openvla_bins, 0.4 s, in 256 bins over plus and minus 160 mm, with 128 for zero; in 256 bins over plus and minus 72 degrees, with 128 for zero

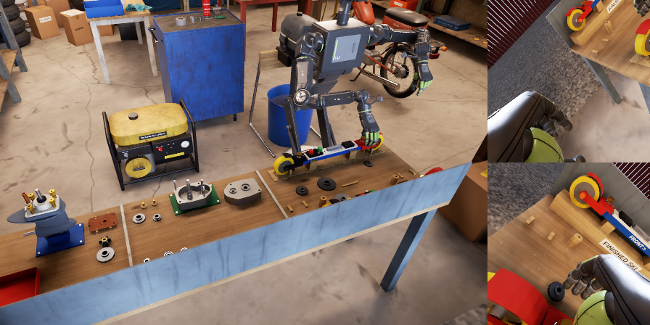R 622 -112 1696, -1 77 64, 38 60 -71, 53, tips 16 8 125, 21 77 126, 3 76 125, -13 77 122, -28 79 109. L 942 -392 1856, -2 78 63, -11 -63 77, 23, tips 15 -21 125, 15 -73 126, 6 -43 74, -10 -40 66, -21 -39 59. Base. Camera 1089, 1 -77 -64

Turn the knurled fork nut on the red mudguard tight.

123 136 120 128 128 128 100 127 134 127 128 128 128 128 128 128 128 128 128 128 128 128 129 128 128 128 128 128 60 128 128 128 128 128 128 128 128 128 128 128 128 128 128 128 128 128 128
